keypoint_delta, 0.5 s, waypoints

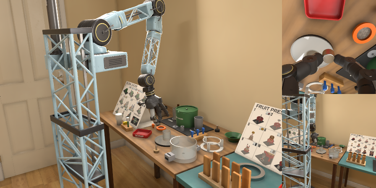R 85 597 1561, 25 97 -5, 39 -5 92, 20, tips 0 -24 175, 30 105 172, 0 20 177, -30 103 172. Camera 707, -1 25 97, 100 5 0

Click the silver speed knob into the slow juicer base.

R604505591520499549477501525t500532484i500492504m500455472r500491504
